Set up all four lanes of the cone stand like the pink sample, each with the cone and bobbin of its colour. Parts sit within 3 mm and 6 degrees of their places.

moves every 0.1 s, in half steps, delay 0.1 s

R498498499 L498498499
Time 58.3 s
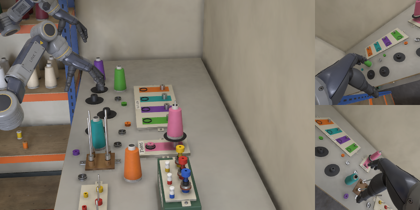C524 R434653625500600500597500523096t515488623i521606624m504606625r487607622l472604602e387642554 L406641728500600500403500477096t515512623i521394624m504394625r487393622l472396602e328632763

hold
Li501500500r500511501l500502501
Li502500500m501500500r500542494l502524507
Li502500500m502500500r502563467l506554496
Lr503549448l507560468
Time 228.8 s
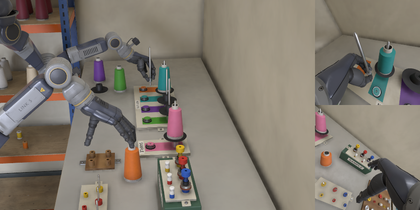C524 R465652526500600500600500507096t515488623i521606624m504606625r487607622l472604602e382649503 L491691744534590471437499422011t516466624i524441625m507440625r490457555l478458551e383664719

L553518574503490500500
L545514562503492500500
L528508538
L512502517
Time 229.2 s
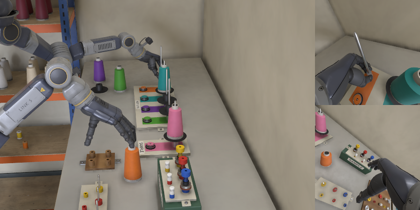C524 R465652526500600500600500507096t515488623i521606624m504606625r487607622l472604602e382649503 L501694758535590473441499419010t516466624i524441625m507440625r490457555l478458551e394654721

L502500504
hold
L497500497500498500500
hold
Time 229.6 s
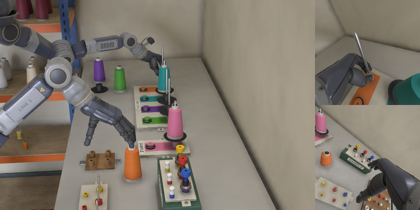C524 R465652526500600500600500507096t515488623i521606624m504606625r487607622l472604602e382649503 L502694759535590474442499419010t516466624i524441625m507440625r490457555l478458551e395653720

hold
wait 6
L497500497
L494504498
L494506498
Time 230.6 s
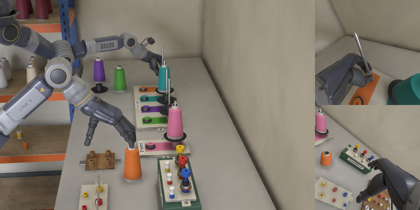C524 R465652526500600500600500507096t515488623i521606624m504606625r487607622l472604602e382649503 L502694759535590474442499418010t516466624i524441625m507440625r490457555l478458551e395654720

L496508499
L497508500
L497508500
L498508499
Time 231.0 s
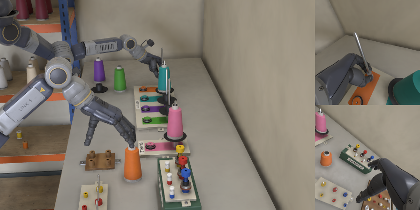C524 R465652526500600500600500507096t515488623i521606624m504606625r487607622l472604602e382649503 L501697759535590474442499418011t516466624i524441625m507440625r490457555l478458551e395655720

L497510497
L497510497
L497510497
L498510499
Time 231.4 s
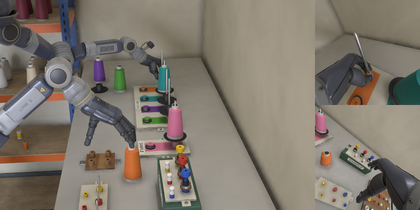C524 R465652526500600500600500507096t515488623i521606624m504606625r487607622l472604602e382649503 L501699759535590474442499418011t516466624i524441625m507440625r490457555l478458551e395655719

L498508499
hold
L496500499
hold
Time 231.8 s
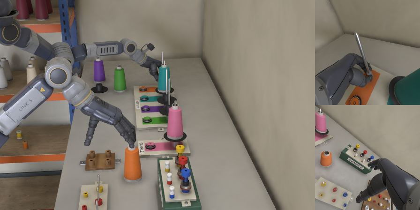C524 R465652526500600500600500507096t515488623i521606624m504606625r487607622l472604602e382649503 L502701758535590474442499418011t516466624i525441625m507440625r490457555l478458551e395655719

hold
Lt502485495i498509497
L498500499t501493498i499504499m500504498
Lt500501500i500499500m500499500
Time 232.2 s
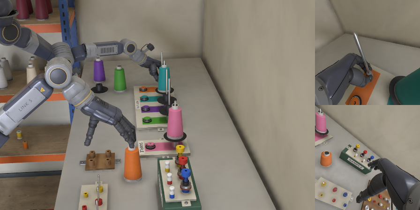C524 R465652526500600500600500507096t515488623i521606624m504606625r487607622l472604602e382649503 L501701759535590474442499418011t516466624i525441625m507440625r490457555l478458551e395655719

Lt500502500i500498500m500498500
Lt500503500i500497500m500497500
L496496499t500499500i500500499m500500499
L488488506t500502500i500498500m500498500
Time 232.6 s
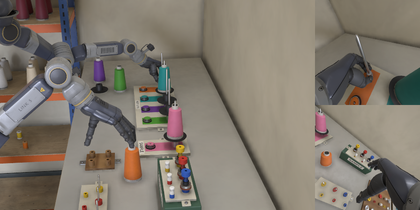C524 R465652526500600500600500507096t515488623i521606624m504606625r487607622l472604602e382649503 L501701758535590474442499418016t515469624i525438625m507438625r490457555l478458551e395655719

L480478512t500504500i500495500m500495500r500501502l500501501
L469466516t500505500i499495500m500495501r500502506l501502505e474500520
L456454516t500504500i499496500r500501504l501501504
L445442514500498500500t500509500i499491500m500492500r500501506l501501506
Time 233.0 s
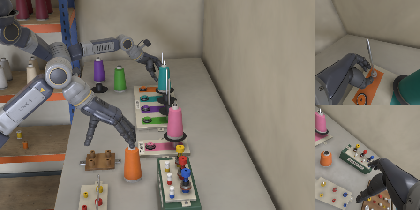C524 R465652526500600500600500507096t515488623i521606624m504606625r487607622l472604602e382649503 L496696761535590474442499418025t515473624i524434625m507433625r490459559l478460554e391656721

L437432508498496499500r500501505
L432428504498494499500r500501505l500501504
L429428502498494499500r500500502l500500502
L425438501498496499500r500500501
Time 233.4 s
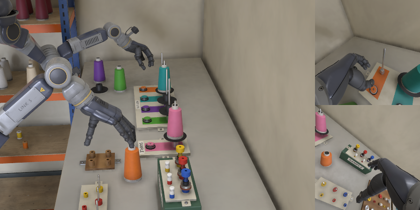C524 R465652526500600500600500507096t515488623i521606624m504606625r487607622l472604602e382649503 L483681763537589476445500416040t515480624i523425625m507426625r490460565l478461559e381660725

L418452503497496497500
L409470504497494497500e443524498
L402488503498494499500e436530490
L401500502498496499500
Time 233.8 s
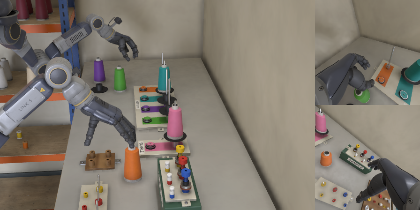C524 R465652526500600500600500507096t515488623i521606624m504606625r487607622l472604602e382649503 L464672764540588477449500414041t515481624i523425625m507426625r490460566l478461560e369665725

L402510503498496499500
L409528504498496499500
L416546502497496497500
L423560502498494496500
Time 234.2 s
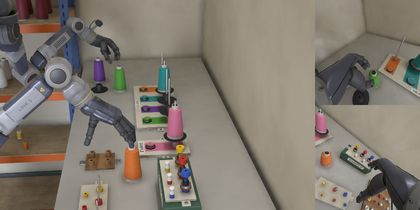C524 R465652526500600500600500507096t515488623i521606624m504606625r487607622l472604602e382649503 L443676764542588477452500412041t515481624i523425625m507426625r490460566l478461560e356674717

L428566503500494497500e462538433
L436562502498496499500
L448550501498496499500
L468532502e505516463
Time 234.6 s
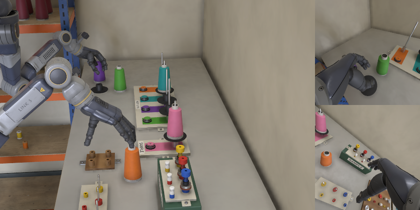C524 R465652526500600500600500507096t515488623i521606624m504606625r487607622l472604602e382649503 L429690765545586478456500410041t515481624i523425625m507426625r490460566l478461560e348682702

L484514500e512508479
L496506499
hold
hold
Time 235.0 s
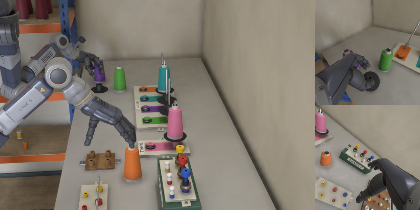C524 R465652526500600500600500507096t515488623i521606624m504606625r487607622l472604602e382649503 L426693765546586478457500410041t515481624i523425625m507426625r490460566l478461560e349685696

L497498500
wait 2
L497510500
L497524500
L499536502
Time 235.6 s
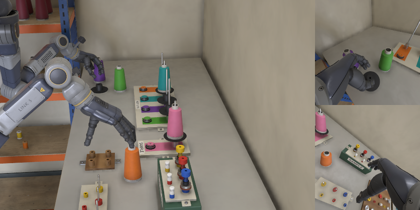C524 R465652526500600500600500507096t515488623i521606624m504606625r487607622l472604602e382649503 L426694765545586478457500410041t515481624i523425625m507426625r490460566l478461560e349685696

L500544500500498500500
L498544499
L498536499
L497528500
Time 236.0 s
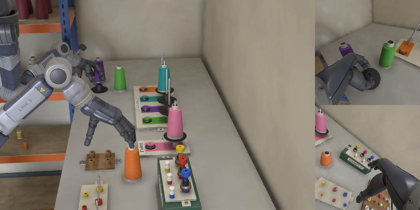C524 R465652526500600500600500507096t515488623i521606624m504606625r487607622l472604602e382649503 L426703765545586479457500410041t515481624i523425625m507426625r490460566l478461560e349686692

L497520500t500496500i500503500m500504500
L497512500t500489500i500511500m500511500
Lt500495500i500505500m500505500
Lt500494499l500500499
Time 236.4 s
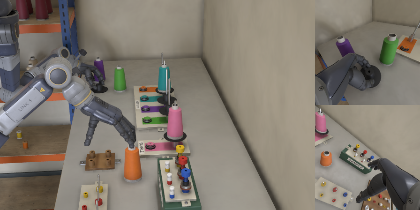C524 R465652526500600500600500507096t515488623i521606624m504606625r487607622l472604602e382649503 L426708765545586479457500410032t515477624i524429625m507430625r490460566l478461560e349687690

Lt501487497i499503499m499504498r500500497l501500497
L500500500t502480494i499508498m499508497
Li499509498m499509497r500500497l501499497
Lt501482494i499511497m500511496r500500497l501500498
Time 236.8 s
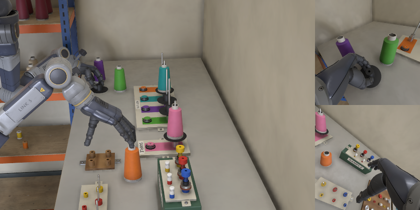C524 R465652526500600500600500507096t515488623i521606624m504606625r487607622l472604602e382649503 L426708765545587479457500410026t515472624i523431625m506431625r490460563l479461557e349687690

Lt501482495l500500498
Lr500500497l500500498
Ll500500498
Lr500499497l500499498
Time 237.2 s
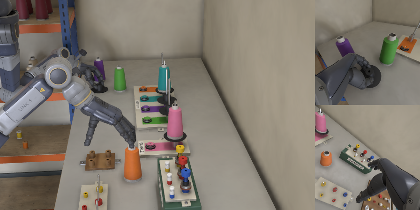C524 R465652526500600500600500507096t515488623i521606624m504606625r487607622l472604602e382649503 L426708765545587479457500410026t515472624i524432625m506432625r490460560l479460554e349687690

hold
L499500502
Lr499499499l500499499
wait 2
L498488499r500499499l500499499
L498474499
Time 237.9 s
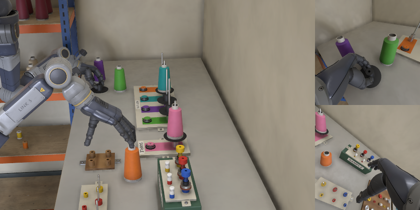C524 R465652526500600500600500507096t515488623i521606624m504606625r487607622l472604602e382649503 L426708765545587479457500410026t515472624i524432625m506432625r490458557l478459552e350687690

L502454501
L506436499
L511416499502500501500e499484548
L514404499
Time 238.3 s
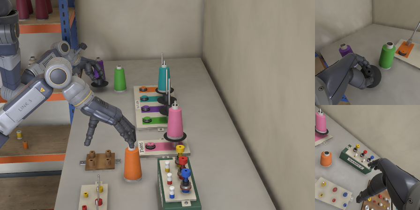C524 R465652526500600500600500507096t515488623i521606624m504606625r487607622l472604602e382649503 L427696765545587479458500409026t515473624i524432625m506432625r490458556l478458551e350685697

L514400499
L517398498499502502500
L517398498
L517398498500500500500e516452572
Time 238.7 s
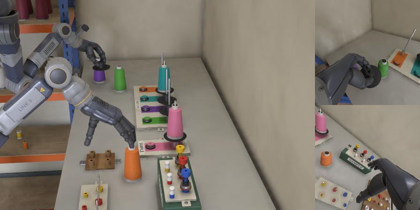C524 R465652526500600500600500507096t515488623i521606624m504606625r487607622l472604602e382649503 L431674764544587479457500410026t515473624i524432625m506432625r490458556l478458551e353677712

L523406498502500501500e522448569
L534418496e531448561
L555442496e542454547
L575468494500500500500e549462532
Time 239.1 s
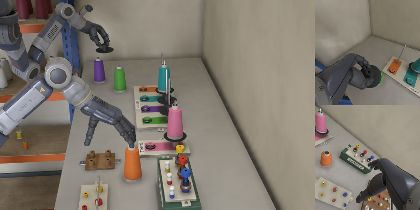C524 R465652526500600500600500507096t515488623i521606624m504606625r487607622l472604602e382649503 L436656764543588480457500410026t515473624i524432625m506432625r490458556l478458551e357669723

L592488492e555466521
L598496490502500501500e560468515
L600498491e564468510
L600500491e565466506
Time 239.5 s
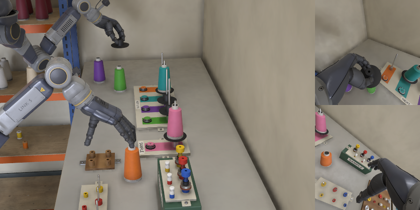C524 R465652526500600500600500507096t515488623i521606624m504606625r487607622l472604602e382649503 L456652762542588479457500410026t515473624i524432625m506432625r490458556l478458551e369660729

L600502491e566464502
L600502491502498501500e568460496
L599506492e569458491
L597510491e567460484
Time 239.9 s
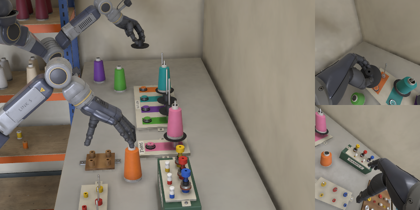C524 R465652526500600500600500507096t515488623i521606624m504606625r487607622l472604602e382649503 L479653760541589480457499410026t515473624i524432625m506432625r490458556l478458551e383652729

L586510492e561462482
L569508494
L542506498503500500500
L518502499
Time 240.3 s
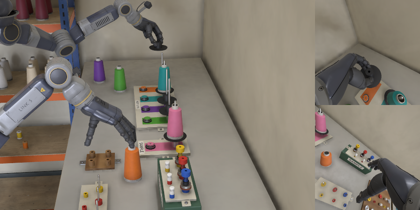C524 R465652526500600500600500507096t515488623i521606624m504606625r487607622l472604602e382649503 L499655759541589480457499410026t515473624i524432625m506432625r490458556l478458551e397643726

L504500501
hold
hold
hold
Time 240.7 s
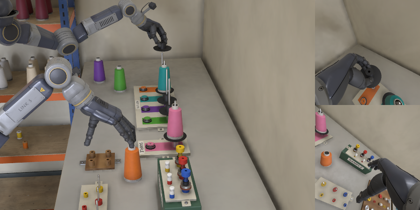C524 R465652526500600500600500507096t515488623i521606624m504606625r487607622l472604602e382649503 L502655759541589481457500410026t515473624i524432625m506432625r490458556l478458551e399642725

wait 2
L496504499498500499500
L493510499
L493516499497500497500
L496520499
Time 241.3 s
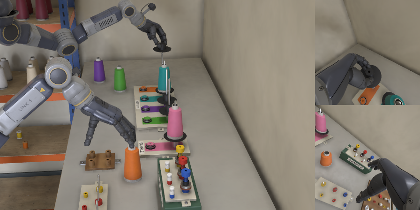C524 R465652526500600500600500507096t515488623i521606624m504606625r487607622l472604602e382649503 L501657759541589480457500410026t515473624i524432625m506432625r490458556l478458551e398643725

L497522497
L498524499
L497538500
L497552500
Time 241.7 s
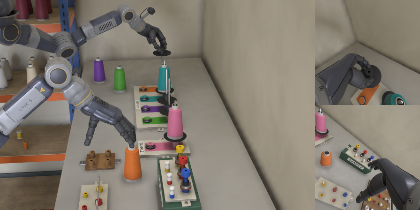C524 R465652526500600500600500507096t515488623i521606624m504606625r487607622l472604602e382649503 L501662759542588479457499410026t515473624i524432625m506432625r490458556l478458551e397646724

L498568499
L498580499
L498584499e489526488
L497580500
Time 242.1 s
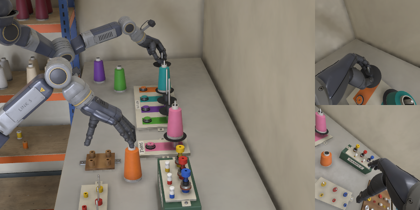C524 R465652526500600500600500507096t515488623i521606624m504606625r487607622l472604602e382649503 L501677758542588479457499410026t515473624i524432625m506432625r490458556l478458551e395652721

L497568500
L497554497
L496534499
L497518500
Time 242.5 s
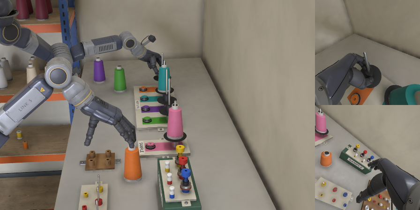C524 R465652526500600500600500507096t515488623i521606624m504606625r487607622l472604602e382649503 L501693758542588479457499410026t515473624i524432625m506432625r490458556l478458551e394657719

hold
L497500500
L497498500
hold
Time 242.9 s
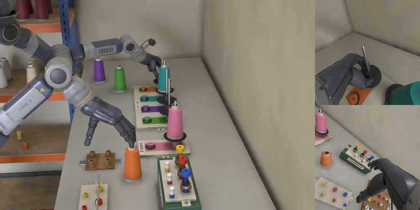C524 R465652526500600500600500507096t515488623i521606624m504606625r487607622l472604602e382649503 L501695758542588479457499410026t515473624i524432625m506432625r490458556l478458551e394657718

Lt501485496i499507498m500507498
Lt500495499i500502500m500502500
L498500499t500501500i500499500m500499500
Lt500502500i500498500m500498500
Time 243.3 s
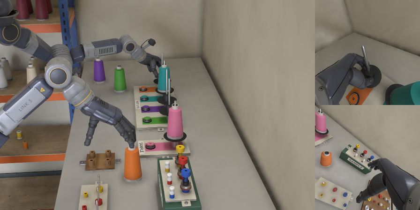C524 R465652526500600500600500507096t515488623i521606624m504606625r487607622l472604602e382649503 L501695758542588479457499410027t515473624i524431625m507431625r490458556l478458551e394657718

L497500500t500503500i500497500m500497500
Lm500498500
L497496500t500504500i500497500m500497500
L494486501t500504500r500502503l500500503
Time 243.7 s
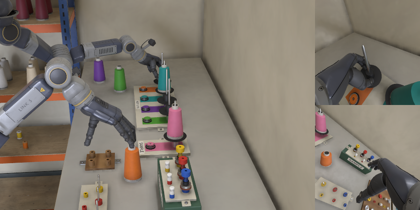C524 R465652526500600500600500507096t515488623i521606624m504606625r487607622l472604602e382649503 L501695758542588479457499410034t515477624i524428625m507428625r490458556l478458551e394657718

L489472504m500498500r500502506l500501504
L478458505500502500500t500502500i500499500r500501505l501503506
L467448506502504501500t500504500i500496500m500496500r500500503l500502503
L451446507503510503500t500508500i500492500m500492500r500500502l500500502
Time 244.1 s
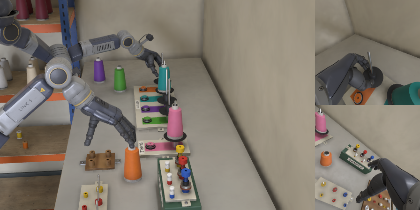C524 R465652526500600500600500507096t515488623i521606624m504606625r487607622l472604602e382649503 L498689759542589479456499410039t515480624i524426625m507426625r490460562l478460556e392658719

L437444508502514504500r500500502l500500502e457504524
L426444509503516505500r500500502e453502526
L418448509505520507500r500500502e451504522
L415460506503520505500r500500502l501500501e451508517
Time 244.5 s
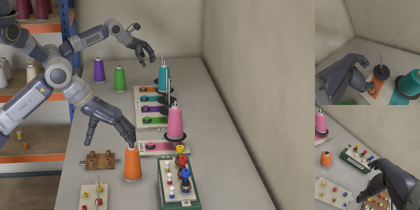C524 R465652526500600500600500507096t515488623i521606624m504606625r487607622l472604602e382649503 L483677761537590478447501415054t514487624i524419625m507418625r490460564l478460558e383659724

L413472506503520505500
L410488510505520507500l501501501
L407502510502518507500
L417508507502516507500
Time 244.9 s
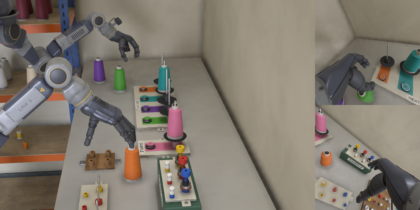C524 R465652526500600500600500507096t515488623i521606624m504606625r487607622l472604602e382649503 L464672763529593477435501424054t515488624i524419625m507418625r490460566l479461560e371662726

L434508506502514504500
L459506503500510503500
L480502502
hold
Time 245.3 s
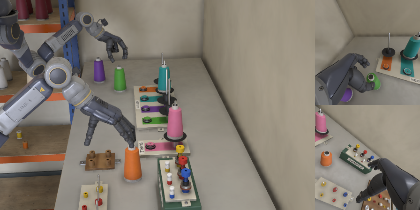C524 R465652526500600500600500507096t515488623i521606624m504606625r487607622l472604602e382649503 L451674764524594475429500430055t515488624i524419625m507418625r490460566l479461560e362666725

hold
hold
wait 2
L497512500e493502499
L497526500503500500500
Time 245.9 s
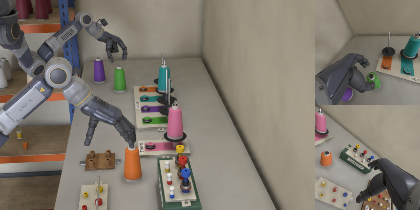C524 R465652526500600500600500507096t515488623i521606624m504606625r487607622l472604602e382649503 L451674764524594475429500430055t515488624i524419625m507418625r490460566l479461560e361666725

L498538499
L500544500
L499544502
L498538499
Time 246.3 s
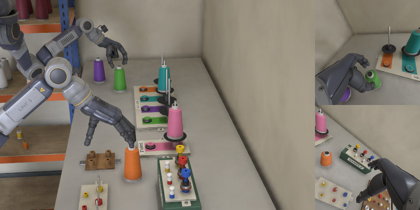C524 R465652526500600500600500507096t515488623i521606624m504606625r487607622l472604602e382649503 L451682764524594476429500430055t515488624i524419625m507418625r490460566l479461560e360669722

L498530499
L497520500t500495500i500504500m500504500
L497510500t500488500i500512500m500512500
L497504500t500488500i500512500m500512500
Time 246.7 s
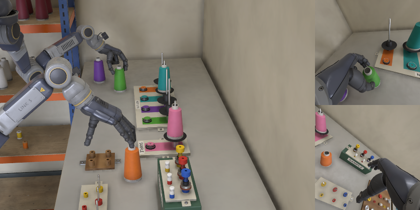C524 R465652526500600500600500507096t515488623i521606624m504606625r487607622l472604602e382649503 L451689764524594476429500430053t515487624i524420625m507419625r490460566l479461560e360672719

L498500499t501498500i500501500m500501500
Lt501491498i499502499m499502498r500500498l500499498
Lt502482496i498506498m499506497r500500497l500500497
Lt502480495i499509498m500509497r500500497
